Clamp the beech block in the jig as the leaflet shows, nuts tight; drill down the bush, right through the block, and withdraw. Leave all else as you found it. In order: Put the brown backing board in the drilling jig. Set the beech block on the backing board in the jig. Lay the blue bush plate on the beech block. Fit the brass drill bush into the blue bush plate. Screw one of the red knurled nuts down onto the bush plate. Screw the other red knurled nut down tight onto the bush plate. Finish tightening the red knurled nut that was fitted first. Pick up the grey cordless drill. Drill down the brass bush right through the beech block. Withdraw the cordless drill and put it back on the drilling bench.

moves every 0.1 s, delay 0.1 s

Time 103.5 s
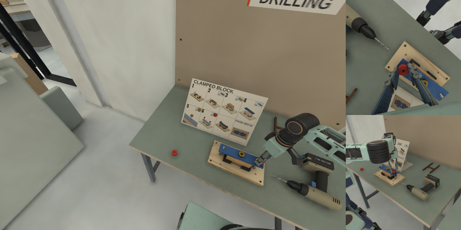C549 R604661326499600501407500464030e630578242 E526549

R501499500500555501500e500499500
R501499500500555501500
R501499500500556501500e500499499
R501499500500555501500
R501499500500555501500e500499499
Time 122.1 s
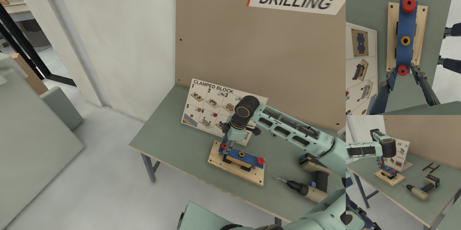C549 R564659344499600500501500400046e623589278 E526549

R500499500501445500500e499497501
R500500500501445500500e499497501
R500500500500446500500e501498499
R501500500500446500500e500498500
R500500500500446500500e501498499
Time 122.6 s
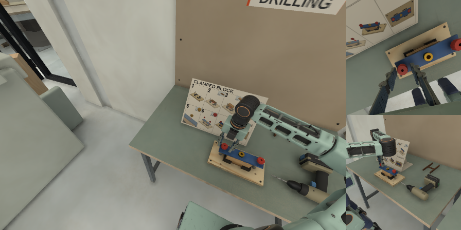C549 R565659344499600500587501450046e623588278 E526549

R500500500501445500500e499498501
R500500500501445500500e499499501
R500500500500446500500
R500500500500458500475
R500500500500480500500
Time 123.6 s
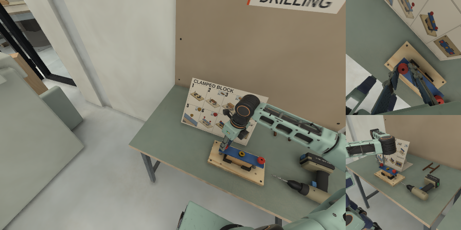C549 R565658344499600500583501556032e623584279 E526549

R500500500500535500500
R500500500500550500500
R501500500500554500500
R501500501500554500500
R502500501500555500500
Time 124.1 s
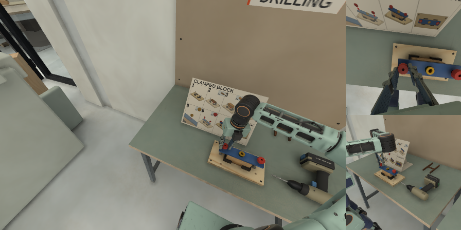C549 R564658344499600500599501483032e623581279 E526549

R502500501500555500500
R503500500500556500500
R504500500499555500500
R504500500499555500500
R504500499499555499500
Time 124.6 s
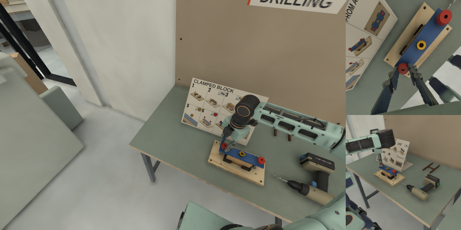C549 R564658345498600500535501406032e623575279 E526549

R504499499499555499500
R505499498499555499500e505543497
R505499498498555499500
R505499497498555500500
R504499497498555499500
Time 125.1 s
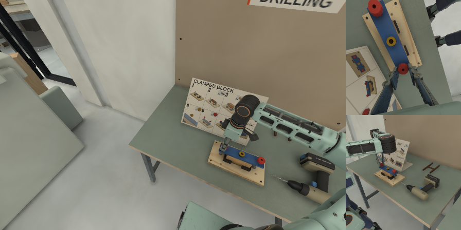C549 R564659345498600501436499423032e623583278 E526549

R504499496498555499500
R503499496498555499500
R503499496498555500500
R502499496498555500500
R502499496499554500500
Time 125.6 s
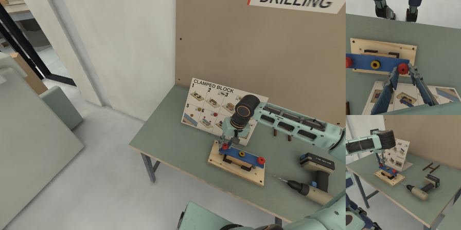C549 R564659345498600501401498517032e623576279 E526549

R501499496499555500500
R501499496498555500500
R501499496498555500500
R500498497499554500500
R500498497499554500500e509561496
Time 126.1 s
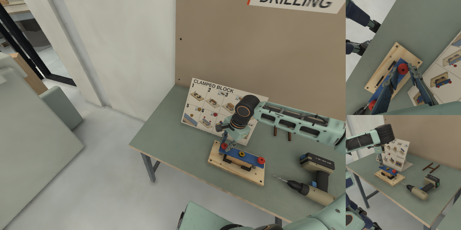C549 R565659345499600501465499594031e621569279 E526549

R500498497499555501500e508610493
R500498498499560502500e501580496
R500498498500547501500
R500498499500521500500
hold
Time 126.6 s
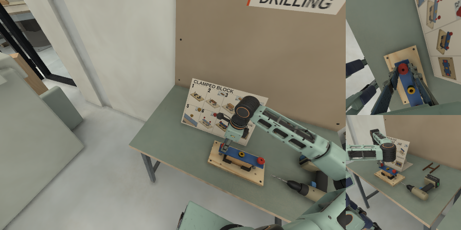C549 R565660344499600500551500586031e623596278 E526549

hold
R500498499500500500514
hold
hold
hold
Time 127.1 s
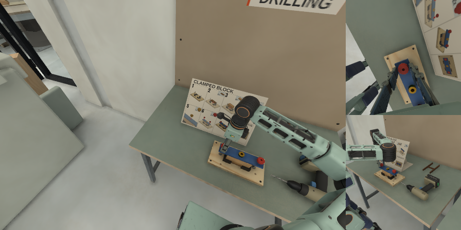C549 R565659344499600500552500585044e623596278 E526549

R500500500499496500500e500503500
R500500500499477500500e499500502
R500501500500456500500e501497499
R500501500501447500500e500496500
R500500500500446500500e500496501
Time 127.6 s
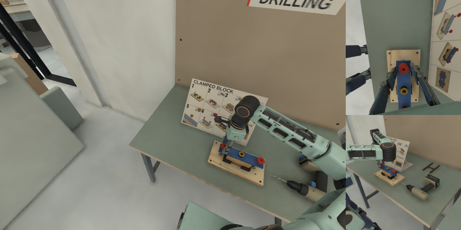C549 R565660344499600500510500600046e623596278 E526549

R500500500500446500500e500495501
R500500500500445500500e500495501
R500500500500445500500e500496501
R500500500501446500500e500495500
R500500500501445500500e501497498
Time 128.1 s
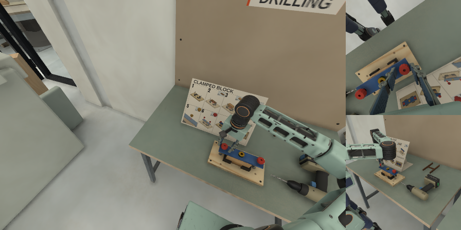C549 R565659344499600500419499559046e623593278 E526549

R500500500500445500500e501497499
R500500500500445500500e499496502
R500500500500445500500e499496502
R500500500500446500500e499497502
R500500500500446500500e501497499
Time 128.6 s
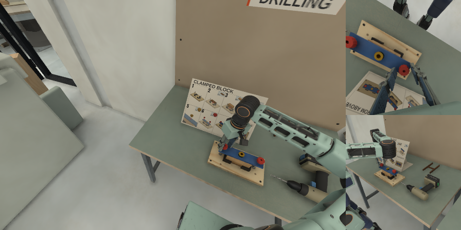C549 R565659344499600500409499459046e623591278 E526549

R500500500501445500500e499497501
R500500500501445500500e500497500
R500500500500446500500e500496501
R500500500500446500500e499497502
R500500500501445500500e499498501
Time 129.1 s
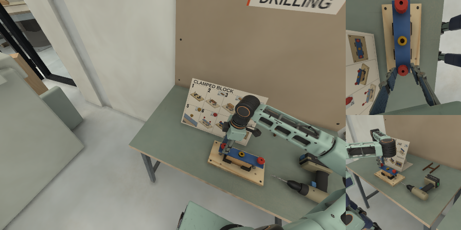C549 R565659344499600499490499401046e623589278 E526549

R500500500501445500500e501498498
R500500500501445500500e499498501
R500500500500445500500e501498499
R500500500500446500500e501498499
R500500500501446500500e500496500
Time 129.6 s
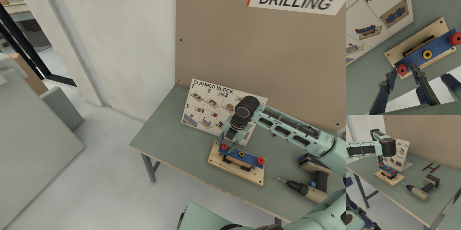C549 R565660344499600500581501442046e623589278 E526549

R500500500501446499500e501498499
R500500500500445500500e501499499
R500500500500445500500e500498500
R500501500500449500475e501498499
R500500500500469500500
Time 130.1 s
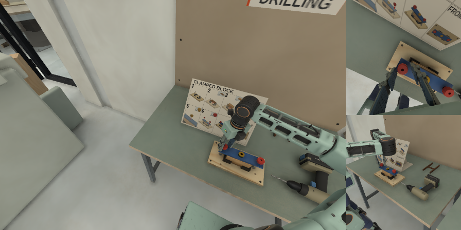C549 R565660344499600500591501540045e623587278 E526549

R500500500500490500500
hold
R500500500500504500500
R500500500500523500500e500501500
R500500500500544500500
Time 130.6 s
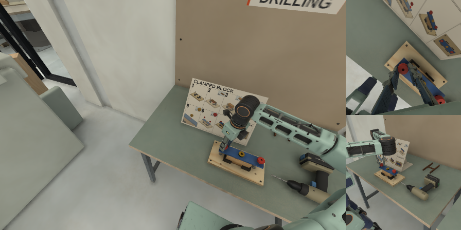C549 R565659344499600500587501550030e623586278 E526549

R501500500500553500500
R501500500500554500500
R502499501500554500500
R502499501499555500500
R503499500499555500500
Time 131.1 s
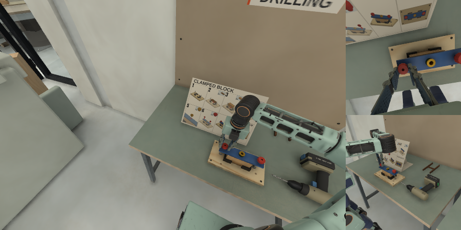C549 R564659344498600500589501454030e623582278 E526549

R503499500500555499500
R503499500500555499500
R504499499499555499500
R504499499499554499500
R504499498499555499500
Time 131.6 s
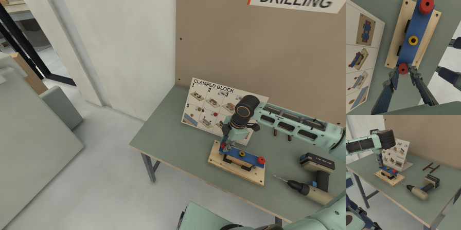C549 R564659345498600501505501400030e623576279 E526549

R504499498498555500500
R504499497498555500500
R504499497498555500500e506543497
R504499496498555500500e506581496
R504499496498557500500e501551498
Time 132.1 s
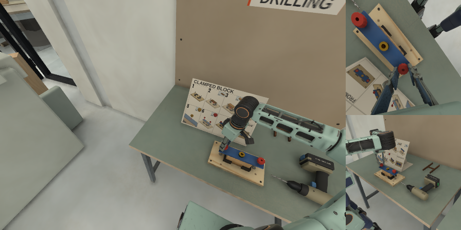C549 R564661345499600501417500445030e623579278 E526549

R503499496499556501500e499515499
R503499496499555500500e500503499
R502499496499554501500e499504500
R502498496498555501500e500504499
R501498496499555501500e499504500
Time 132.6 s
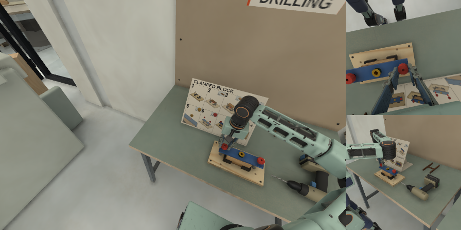C549 R564660345499600501411499546030e623592278 E526549

R501498496499555500500e500504499
R500498496499555500500e501504498
R500498497499555501500e500504499
R500498497499554501500e499505500
R500498498499554500500e499504501
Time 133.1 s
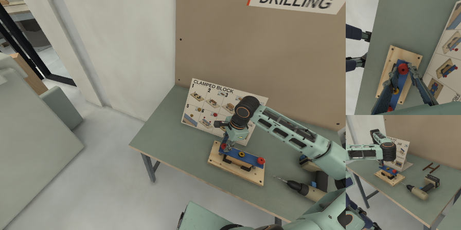C549 R565660345499600500495499600030e623595278 E526549

R500498498499551500500e499504501
R500498499499532500500
R500498499
R500498499500502501500
hold
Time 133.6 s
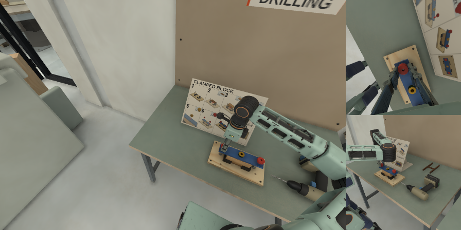C549 R565660344499600500552500585030e622597278 E526549

hold
R500498499500500500516
hold
hold
hold
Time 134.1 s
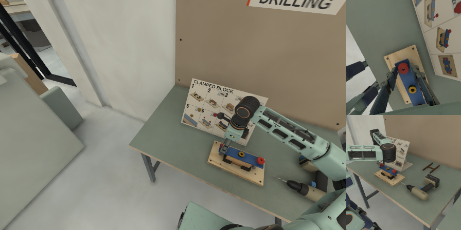C549 R565660344499600501553500585046e623597278 E526549

R500500500499496500500
R500500500500476500500e500499500
R500500500500456500500e501497499
R500501500500447500500e500495501
R500501500500446500500e500495501
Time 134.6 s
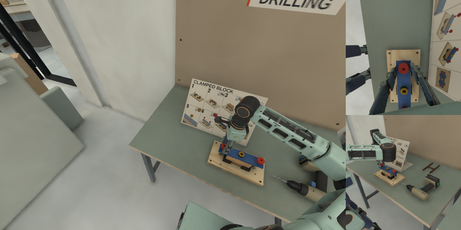C549 R565660344499600500510500600046e623596278 E526549

R499500500500446500500e501495500
R500499500500445500500e501494500
R500500500500445500500e500495501
R500500500501446500500e499497501
R500500500501445500500e500496500
